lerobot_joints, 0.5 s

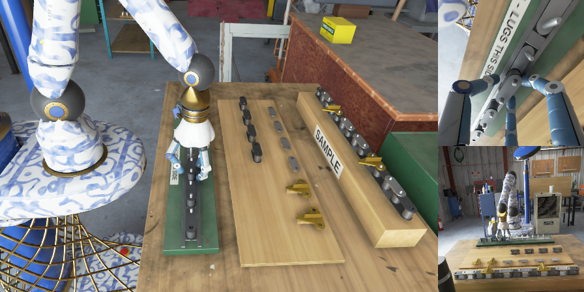R joints -16 10 -29 131 4 42 -17, 373 -73 38, -2 -3 -100, 100 0 -2, 41, tips 0 -31 147, 23 14 146, -24 14 146. Torso joints 503. Base. Camera 382 -628 533, 7 79 -60, 100 -5 5
{"j1.pos": -15.6, "j2.pos": 9.9, "j3.pos": -29.2, "j4.pos": 130.6, "j5.pos": 4.4, "j6.pos": 41.9, "j7.pos": -16.8, "grip.pos": 29, "thumb_x.pos": 0.0, "thumb_y.pos": -30.9, "thumb_z.pos": 146.6, "index_x.pos": 22.6, "index_y.pos": 13.5, "index_z.pos": 145.9, "middle_x.pos": -24.5, "middle_y.pos": 14.4, "middle_z.pos": 146.2, "t1.pos": 503.1, "forward.pos": 0.0, "left.pos": 0.0, "turn_left.pos": 0.0}

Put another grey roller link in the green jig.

{"j1.pos": -16.2, "j2.pos": 7.7, "j3.pos": -29.5, "j4.pos": 129.7, "j5.pos": 2.8, "j6.pos": 44.6, "j7.pos": -15.3, "grip.pos": 39, "thumb_x.pos": 0.0, "thumb_y.pos": -35.8, "thumb_z.pos": 146.7, "index_x.pos": 30.8, "index_y.pos": 17.6, "index_z.pos": 146.4, "middle_x.pos": -31.2, "middle_y.pos": 17.8, "middle_z.pos": 146.5, "t1.pos": 503.1, "forward.pos": 0.1, "left.pos": -0.1, "turn_left.pos": 0.0}
